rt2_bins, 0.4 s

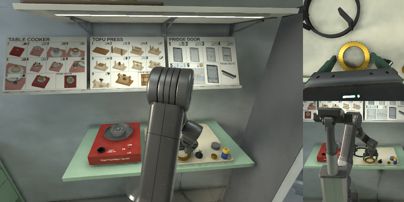R 525 -234 27, 39 4 -92, 10 -100 0, 110. Base. Head -5 24. Camera -77 -9 618, 91 -8 -41, -9 -100 0

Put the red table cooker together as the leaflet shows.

0 128 128 124 128 128 128 1 128 128 128 128 128
